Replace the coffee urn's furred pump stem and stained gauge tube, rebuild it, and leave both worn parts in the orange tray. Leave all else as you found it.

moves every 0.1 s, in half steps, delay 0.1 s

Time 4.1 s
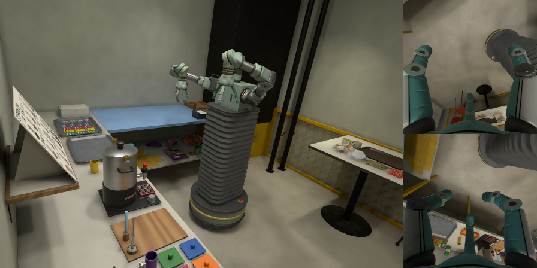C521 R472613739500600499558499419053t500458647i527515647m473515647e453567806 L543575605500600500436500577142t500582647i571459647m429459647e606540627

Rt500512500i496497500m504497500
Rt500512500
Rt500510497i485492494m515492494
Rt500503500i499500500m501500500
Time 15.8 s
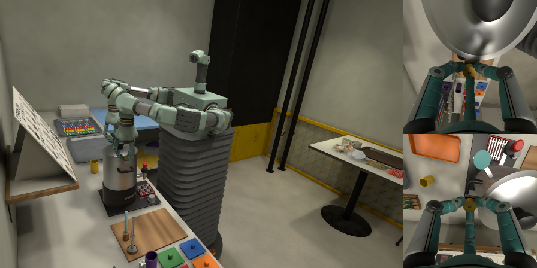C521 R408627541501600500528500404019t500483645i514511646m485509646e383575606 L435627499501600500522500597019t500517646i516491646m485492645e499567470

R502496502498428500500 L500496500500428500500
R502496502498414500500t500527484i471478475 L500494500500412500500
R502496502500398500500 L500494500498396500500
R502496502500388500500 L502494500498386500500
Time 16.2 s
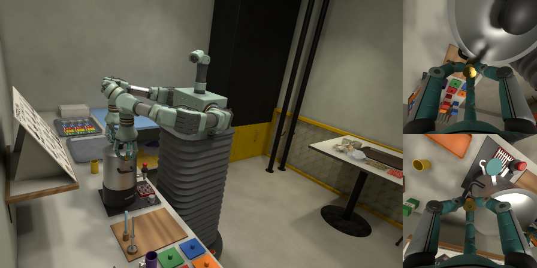C521 R408627541500600500564500423019t500483645i514510646m485509646e383572607 L435627499501600501482499598019t500517646i515491646m484493645e499569470

R502496502500386500500 L502496500498384500500e494526498
R502496502500380500500 L502496500500378500500t500473483i468520474m532515476
R502496502500368500500 L502496500500366500500
R502496502500354500500i471477475 L502496500500352500500
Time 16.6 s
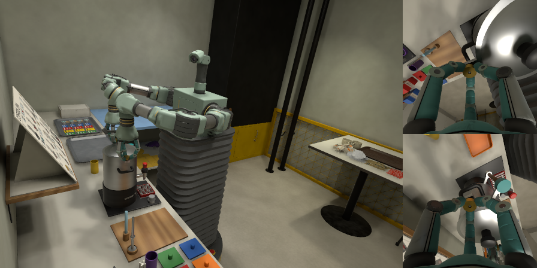C521 R408627541500600501597500477019t500483645i514510646m485509646e384568607 L435627499500600501426500568018t500517646i515491646m485492645e498573469

R502496502500348500500 L502496500498344500500e494536498
R502496502500344500500 L502496500498342500500
R502496502500344500500 L502496500500342500500
R502496502500342500500 L504496500500342500500i467520473m532516475
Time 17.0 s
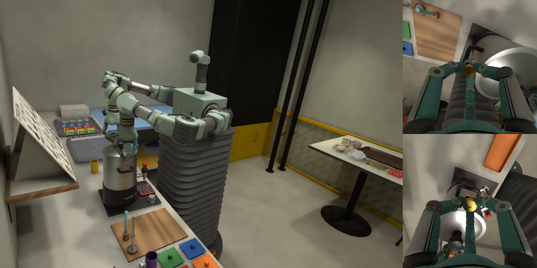C521 R408627541500600501582500557019t500483646i515509646m485509646e385564607 L435627499500600500401500489018t500517646i515491646m485492645e498579469

R502496502500342500500 L504496502500342500500e490540503
R502496502500342500500 L504496502500344500500
R502496502500344500500 L504496502500344500500
R502496502500344500500 L504496502500344500500
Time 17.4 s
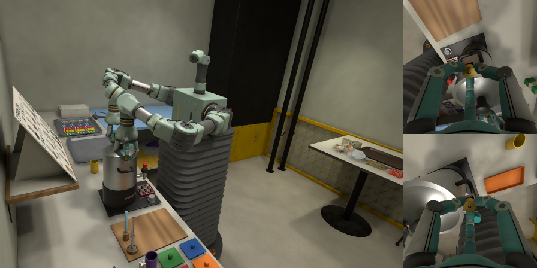C521 R408627541499600500508500600019t500483646i515509646m485509646e386560607 L435627499499600500444500417018t500516646i515491646m485492645e497585469

R502496500500344500500 L504496502500344500500e485542509
R502496502500344500500i471477475m530479475 L502496504500344500500e485532509
R502496500500346500500 L502496504500346500500e489518507
R502496502500348500500 L502496504500348500500e496502502
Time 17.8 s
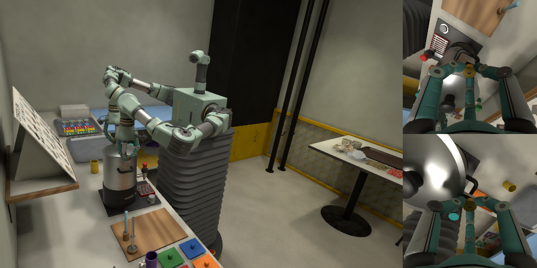C521 R408627541500600500429500571019t500483646i515509646m485509646e386557608 L435627499499600500528500404018t500517646i516491646m485492645e495590470

R502496502500350500500 L502496504500350500500e496500502
R502496502500350500500 L502496504500350500500
R502496502500348500500 L502496504500348500500
R502496502500350500500 L500496504500352500500e491520507
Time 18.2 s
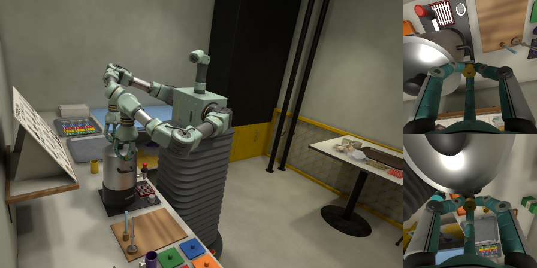C521 R408627541500600500400500495019t500483646i515509646m485509646e387555608 L435627499500600499590500457018t500517646i516491646m485492645e495591470

R502496502500362500500 L500496504500364500500e492508505
R502496502500388500500 L500496504500390500500
R502496502500430500500 L500496504500430500500
Rt500527483i472476475 L500496502500464500500
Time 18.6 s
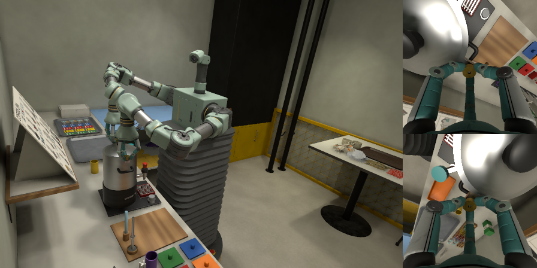C521 R408627541500600500429500430019t500483646i515509646m485509646e388553608 L435627499501600500596500527018t500517646i516491646m485492645e494593471

R502496502500488500500
hold
hold
hold
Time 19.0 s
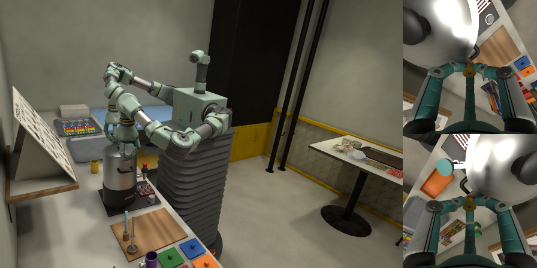C521 R408627541500600500436500423019t500482646i515509646m485509646e388553607 L435627499501600500593499537018t500517646i516491646m485492645e494593471

R502498502500502500500t500524486i475480479m526482480 L500496502500504502500t500477487i471518478m529513480
R502498502500508500500t500510495i489491493m512492493 L500496502498512502500t500490496i487509493m513506494
R502496502498538500500t500499500i501500500m499500500 L500496502498540502500t500501500i500500501m500500501
R502496502498572500500t500498500i501501500m499501500 L500496502498574500500t500502500i501499500m499499500
R502498504500610500500t500498500i502502500m498501500 L500498502500612500500t500502499i502499499m498498499
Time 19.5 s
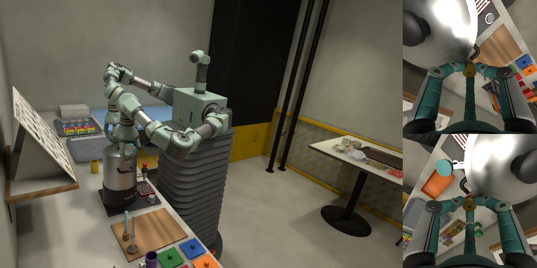C521 R408627541500600500428500430022t500481646i516509646m484510646e388554608 L435627499500600499596500527022t500519647i516490647m483492646e494592471

R502498502500636500500t500497500i503502500m497501500 L502498502500636500500t500503499i503499499m498498499
R502498502500650500500t500497500i503502500 L502498502500650500500t500505500i505498500m497496500
R502498502500656500500 L502496502500656500500
R502496502500658500500i502501500m497501500 L502496502500658500500
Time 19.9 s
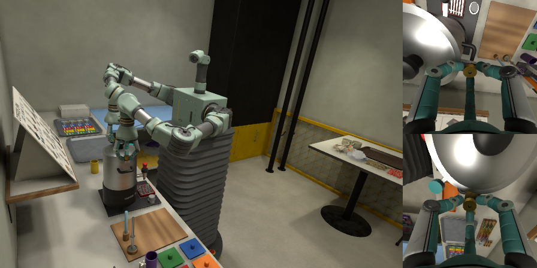C521 R408627541500600500400500496029t500477646i519511646m481511646e387555608 L435627499500600499589500455030t500523646i520489646m480489646e496586470

R502498502500658500500t500499500i502501500 L502496502500658500500
R502498502500658500500t500499500m498501500 L502498502500658500500
R502498502500658500500t500499500 L502498502500658500500m499500500
R502496502500660500500 L502496502500658500500
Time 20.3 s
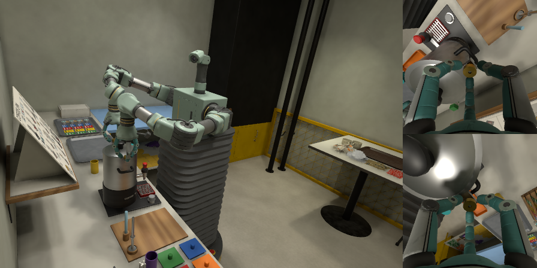C521 R408627541500600500433500574033t500476646i521512646m479512646e386558608 L435627499500600500522500402033t500525646i522488646m479488646e498579469

R502496502500660500500 L502496502500658500500
R502498502500660500500 L502496502500658500500
R502498502500658500500t500499500 L502498502500658500500
R502498502500658500500 L502496500500658500500e500476504
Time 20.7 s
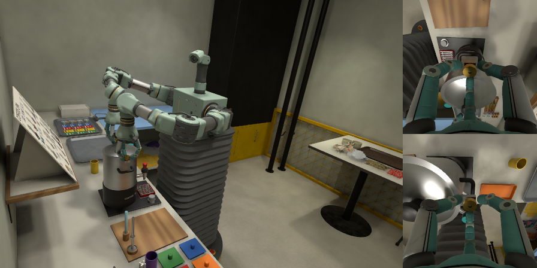C521 R408627541500600500515500599034t500475646i521512646m479512646e385561608 L435626499500600500439500421034t500525646i522488646m478488646e499573469

R502498502502658500500 L502496500500658500500
R502498502500658500500 L502496502500658500500
R502496502500658500500 L502496502500658500500
R502496502500658500500 L502496502500658500500
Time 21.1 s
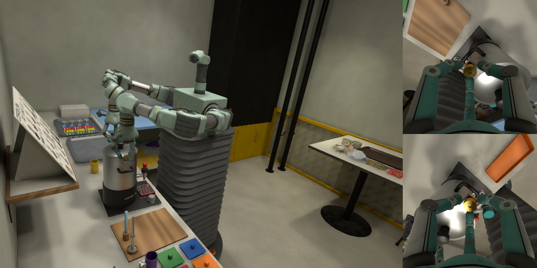C521 R408627541500600500586500551034t500474646i521512646m479512646e384565607 L435626499500600500400500497034t500525646i522488646m478488646e499569470

R502496502500660500500 L500498502500660500500
R502498502502660500500 L500498502500660500500
R502498502500660500500 L502498502500660500500
R502498502500658500500 L502496502502658500500
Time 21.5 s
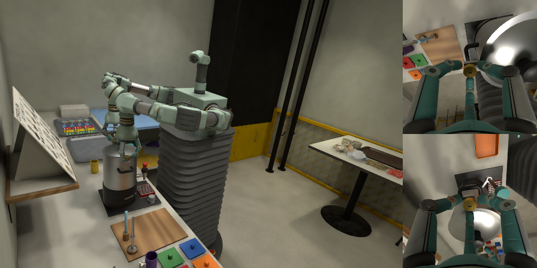C521 R408626541500600500594500466034t500474646i521512646m479512646e384569607 L435626499500600500435500576034t500525646i522488646m478488646e499564471

R502498502500658500500 L502496502502658500500
R502498502500658500500 L502496502500658500500
R502498502500654500500 L502498502500654500500
R502498502500632500500e497560488 L502498502500632500500
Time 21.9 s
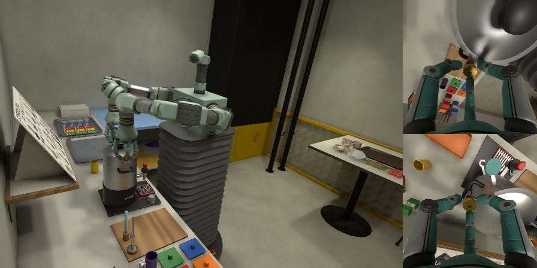C521 R408626541500600500533500406034t500474646i521512646m479512646e383574607 L435626499500600500517500599034t500525646i522488646m478488646e499560472

R502496502500606500500e500596476 L502498502500608500500
R502498502500584500500e506616469 L502496502500584500500e496496502
R502498502500556500500 L502496502500554500500
L502498502500528500500
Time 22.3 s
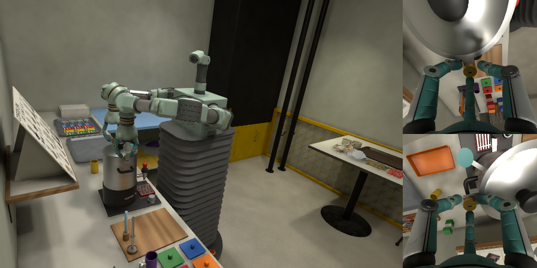C521 R408626541500600500474500403034t500474646i521512646m479512646e383589603 L435626499500600500570500572034t500525646i522488646m478488646e499559472

hold
R502498502500502500500
R502498502
L502498502500500500500
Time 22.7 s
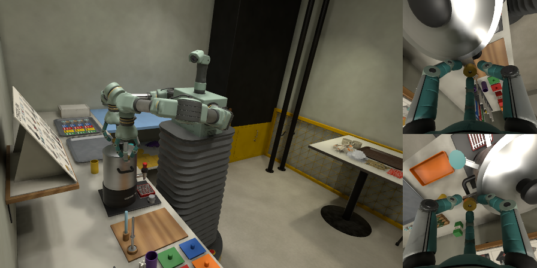C521 R408626541500600500466500406034t500474646i521512646m479512646e383591603 L435626499500600500575500566034t500525646i522488646m478488646e499559472

Rt500507500i497498500m504498500 Lt500496500i496502500m506503500
Rt500510500 Lm508504500
R502498502500498500500t500504500i497498500 L502498502500498500500t500496500m504502500
Rt500499500i496498500m504498500 Lt500496500i496502500m504502500
R502498502500494500500m504498500 L502498502500494500500t500496500i496502500m499500500
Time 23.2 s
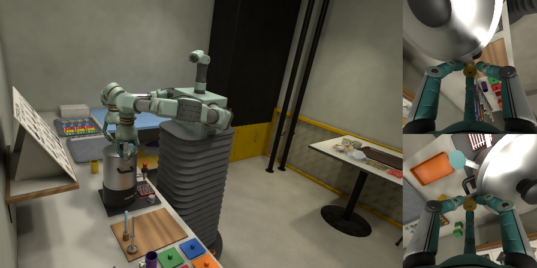C521 R408626541500600500467500406026t500480647i519511646m482510646e383591603 L435626499501600500575500566025t500521646i518490646m483490647e499559472

R502498502500490500500i496498500m502499500 L502498502500490500500t500496500i496502500
R502498502500470500500t500501500i499500500 L502498502500470500500t500497499i496502498m505503498
R502498502500442500500t500506498i494496497m507496496 L502498502500442500500t500492496i489506494m513508494
R502498502500408500500t500510496i488493493m513493493e498484502 L502498500500408500500t500489494i486508492m516510491e496508500
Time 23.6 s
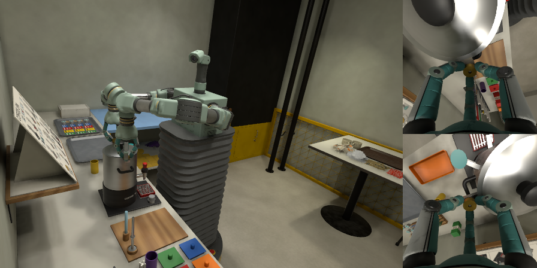C521 R408626541500600500476500403024t500479646i516510647m483509647e383589603 L435626499501600500568500573022t500519647i517491647m483490647e499559472

R502498502500380500500t500511495i487492492m515492492 L502498502500380500500m515509492e496520496
R502498502500362500500m515494493 L502498502500362500500t500490495i487507493m513509493
R502496502500352500500t500509496 L502498502498352500500
R502496502500348500500i488492494 L502498502498348500500
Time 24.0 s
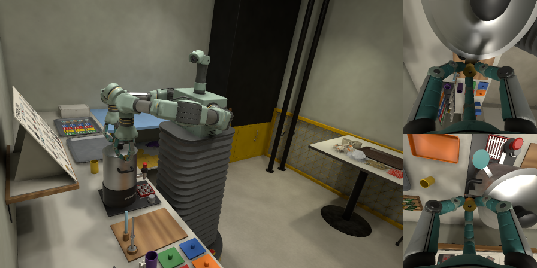C521 R408627541500600500539500408021t500482645i515510645m483507646e383585604 L435627499501600500510499599020t500518646i516491646m485490646e499562471

R502496502500348500500t500511496i486491493m517494492 L502498502498346500500t500489495i486507493m514510492
R502498502500348500500t500510496i487491493m516494493 L502498502500346500500t500487494i484508491m516511491
R502498502500348500500t500511495i485490491m518493491 L502498502500348500500t500486493i482509490m517512489
R502498502500346500500t500513494i483489490m519492490 L500496502500348500500t500485493m518513489
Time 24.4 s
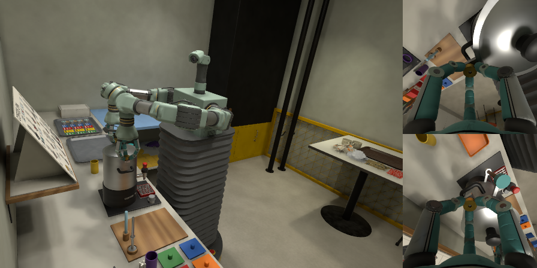C521 R408627541500600501595500469020t500482646i515510646m484508646e383578605 L435627499501600501432500573020t500518646i516491646m485490646e499565470

R502498504500346500500t500513493i482488489m520492489 L500498502498348500500i482510490
R502498504500348500500 L500496502498346500500e492534497
R502498504500348498500 L502498502498346500500
R500496502500348498500e502478504 L502498502500346500500
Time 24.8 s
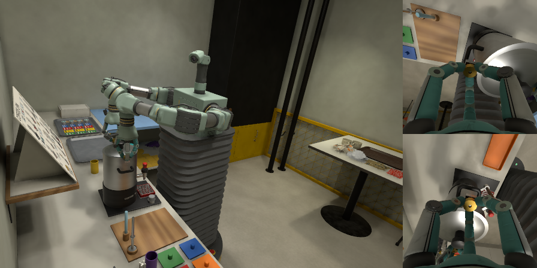C521 R408627541500600501586500551020t500482645i515510646m484507646e383572606 L435626499500600500400500497020t500518646i515491646m485491646e499570470

R500498502500348500500 L502498502500348500500
R500498502500348500500 L502498502500348500500
R500498502498346500500 L502498502500348500500
R500498502500346500500 L500498502500346500500
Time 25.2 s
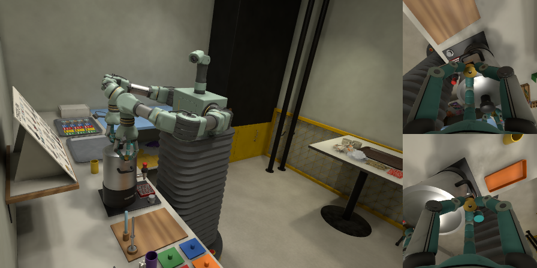C521 R408627541500600501519499598020t500482645i515510646m484507646e384568607 L435626499500600500436500423020t500518646i515491646m485491646e499575469

R500498502498346500500 L500498502500346500500
R500496502500348500500 L502498500500346500500
R500498502500348500500 L502498500500348500500
R500498500500348500500t500513494m521493489 L502498502500348498500
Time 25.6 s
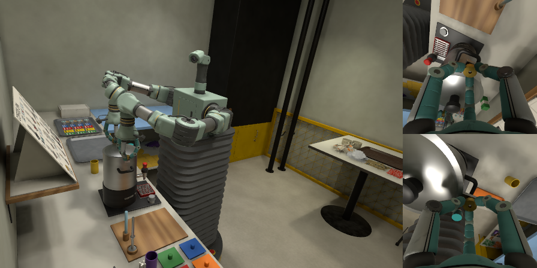C521 R408627541500600500438500579020t500482645i515510646m484507646e385563607 L435626499499600500516500401020t500518646i515491646m485491646e498580469

R502498500500346500500 L502498502500348498500e486542505
R502498500498346500500 L502498502500346498500t500488494i486509492m515512491
R502498500498346500500 L502498502500346500500t500489495i488508493m513511492
R502498500500354500500 L502498502500354500500t500488494i486509492m515512491
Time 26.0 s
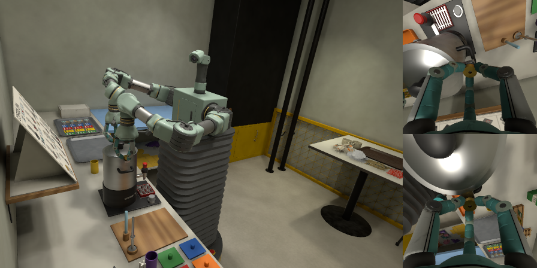C521 R408627541500600500400500506020t500482645i515509646m484508646e386560608 L435626499500600500585500447020t500518646i515491646m485491646e496586470

R502498500500368500500 L502498502500368500500t500486493i484510490m517513489
R502498500500400500500 L502498502500400500500t500487494i485509492m515511491
R502498500500438500500 L502498502500440500500t500490495i489507494m512510493
hold
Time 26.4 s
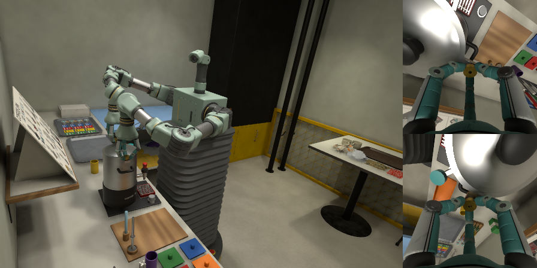C521 R408627541500600500420500441020t500482645i515509646m484508646e386557608 L435626499500600500599500513020t500518646i515491646m484491646e494590470

hold
L504498502500498500500
Lt500488495i487508493m514510492
Li488508493m513510493
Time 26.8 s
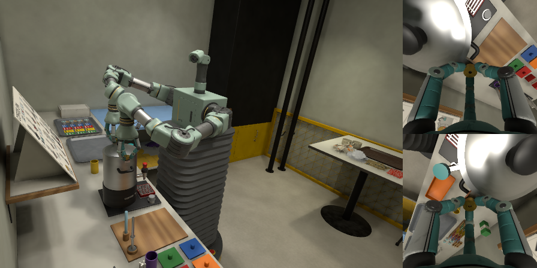C521 R408627541500600500425500434020t500482645i515509646m484508646e386557608 L435626499500600500598500520020t500518646i515491646m484491646e494590470

Rt500510495i486492492m515495492 Lt500491496i490507495m511508494
R504498502500504500500t500503499i495497498m506498498 L504498502500502500500t500497499i497502499m504503499
R504498502500510500500t500499500i501500500m499500500 L504498502500510500500t500501500i501500500m499500500
R504498502500538500500t500498500i502501500m498501500 L502498502500538500500t500502500i502499500m498499500
R502498502500570500500t500497500i503502500m498501500 L502500502500570500500t500504500i503499500m497499500
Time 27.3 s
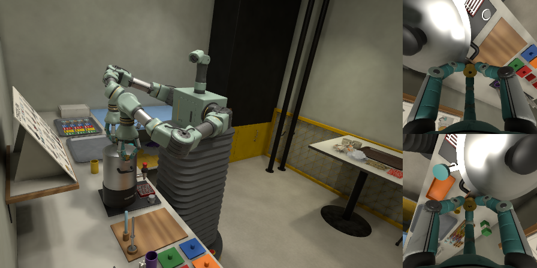C521 R408626541500600500421500439024t500480646i517510646m483509646e386557608 L435626499500600500599500515024t500520646i517490646m482490647e495590470

R502498502500606500500t500497500m498501500 L502498500500606500500t500504500i503499500m497499500
R502498502500632500500m498501500e494526496 L502496500500630500500t500502500
R502498502500646500500i502501500m497502500 L502496502500646500500t500501500i502499500m498498500
R502498502500652500500t500498500i502501500m497503500 L502496502500650500500t500501500i502499500m498498500
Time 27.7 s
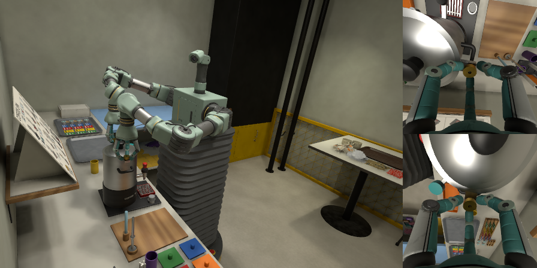C521 R408627541500600500400500500029t500477646i519511646m480510646e385560608 L435626499500600499588500452030t500523646i519489646m480489647e496585470

R502496500500652500500 L502496502500652500500t500502500i502499500
R502496502500654500500t500498501i502501501 L502496502500652500500
R502496502500654502500 L502498502502654500500e504474500
R502498502500654502500 L502498502502654500500
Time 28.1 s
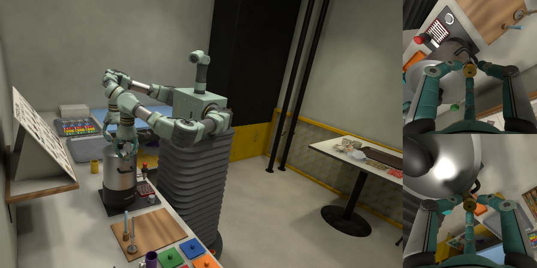C521 R408626541500600500434500575034t500475646i521513647m478512646e385563608 L435626499500600500521500402034t500525646i521488646m478487647e497579469

R502498502500654500500 L502498502500654500500
R502498502500654500500 L502496500500654502500
R502498502500654500500 L502496502500654502500
R502498502500654500500e495534492 L502496502500654500500
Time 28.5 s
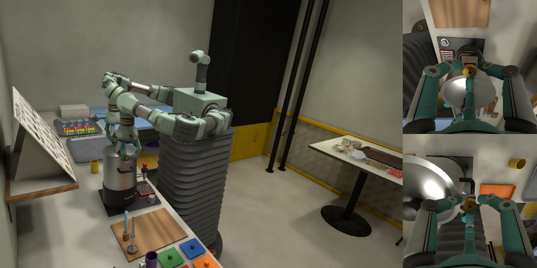C521 R408626541500600500514500599035t500475647i522513647m478512646e384567607 L435626499500600500440500420034t500525646i521488646m478487647e499574469

R502498502500654500500 L502498502500654500500
R502498502500654500500 L502498502500654500500
R500498502500654500500 L502498502500654500500
R502496502500654500500 L502496502500654500500
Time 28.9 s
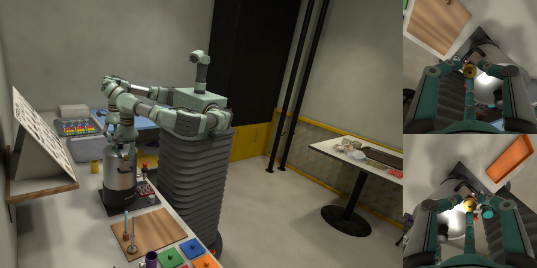C521 R408626541500600500584500555035t500475647i522513647m478512646e383573607 L435626499500600500400500493034t500525646i521488646m478487647e499569470

R502498502500654500500 L502496502500654500500
R502496502502654500500e499538490 L502496502500654500500
R502498502502654500500 L502496502500654500500
R502498502500654500500 L502498502500654500500
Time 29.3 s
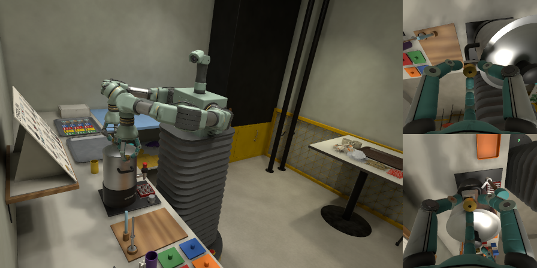C521 R408626541501600500596499472035t500475647i522513647m478512646e383578606 L435626499501600500430500571034t500525646i521488646m478487647e499564471

R502498502500654502500 L500496502502654500500
R502498502500652502500 L502498502502652500500
R502496502500652500500 L502496502500652500500
R502498502500650500500e505548486 L502498502500650500500
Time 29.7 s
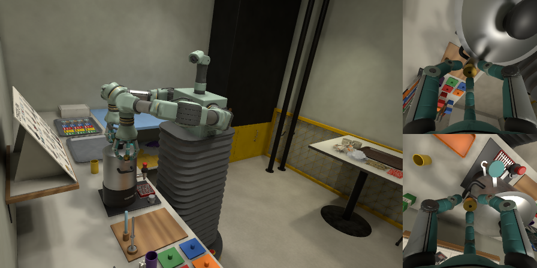C521 R408626541500600500542500409035t500475647i522513647m478512646e383584604 L435626499501600500507500600034t500525646i521488646m478487647e499561472

R502498502500640500500 L502498502500640500500e496492504
R502498502500620500500 L500496502500622500500
R502498502500582500500 L502498502500582500500
R502496502500544500500 L502496500500544500500
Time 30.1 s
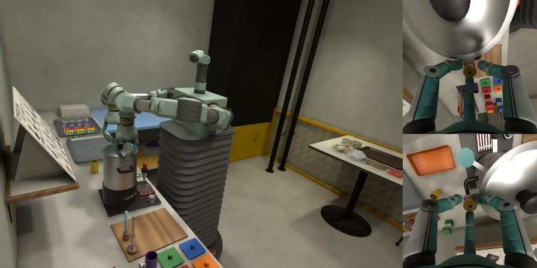C521 R408626541500600500474500403035t500475647i522513647m478512646e383591603 L435626499500600500570500572034t500525646i521488646m478487647e499559472

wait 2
L502498502
hold
Rt500505500i495497500m507496500 Lt500493500i496502500m504503500
R502500500m508496500 L502500502t500491500
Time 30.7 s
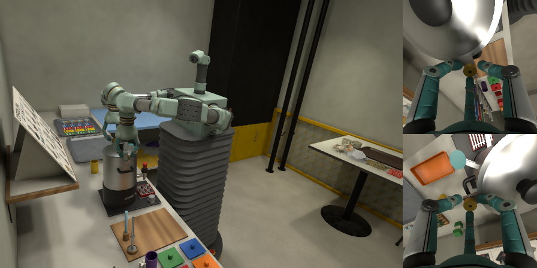C521 R408626541500600500467500406035t500475647i522513647m478512646e383591603 L435626499501600500575500567034t500525646i521488646m478487647e499559472

R502500500500498500500t500505500i495497500m504498500 L502500502500498500500t500496500m504503500
Rt500505500i495497500m504498500 Lt500501500i496502500m505503500
R502498502500494500500t500502499i497498499m503498499 L502500502500494500500i496502500m505502500
R502498502500490500500t500506497i492495496m509495496 L502498502500490500500t500499500i499501500m502500500
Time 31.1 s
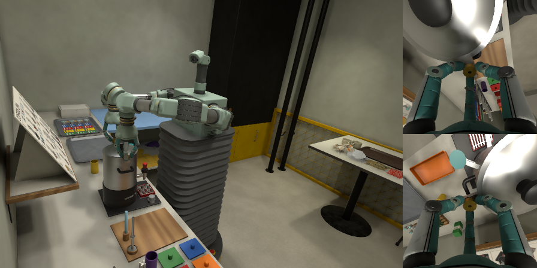C521 R408626541500600500468500405023t500480647i517510647m483509647e383591602 L435626499501600500574500567024t500521646i518490647m483491647e499559472

R502498502500470500500t500510495i487492492m514492492 L502498502500470500500t500492497i492505496m508504495
R502498502500442500500t500511495i485492492m516492492 L502498502500442500500t500486494i485509491m515509490
R502496502500408500500t500511495i486492492m516492492 L502498502500408500500t500484492i480511488m520512487
R502496502500380500500 L502498502500380500500t500485493i480509489m518512489
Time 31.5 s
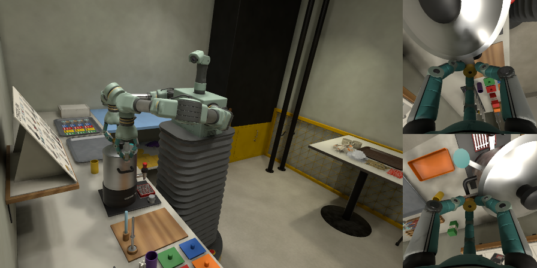C521 R408627541500600500487500401021t500481646i515509646m484508646e383589603 L435626499501600500560500580020t500518646i517492646m485491646e499560472

R502496502500360500500t500512495i486491492 L502496502500362500500
R502496502498352500500m517492491 L502496502500352500500
R502496502500348500500t500512494i485491491 L502496502498348500500
R502496502500348500500t500514493i483490490m519491489 L502496502498346500500
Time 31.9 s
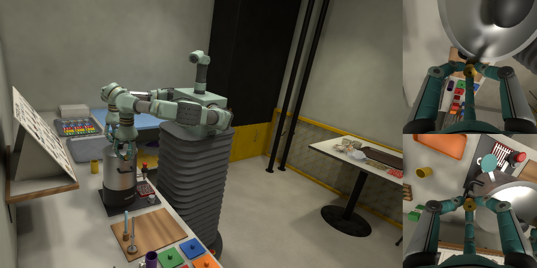C521 R408626541500600500559500419021t500481646i515509646m484508646e383582605 L435626499501600501489500599020t500518646i516492646m485491646e499562471

R502496502500348500500i482489489m520491488 L502496502498346500500
R502496502500348498500t500515493m521490488 L502498502500346500500e497532492
R502496502500348500500 L502498502500348500500
R502496502500348500500 L502498502500348500500
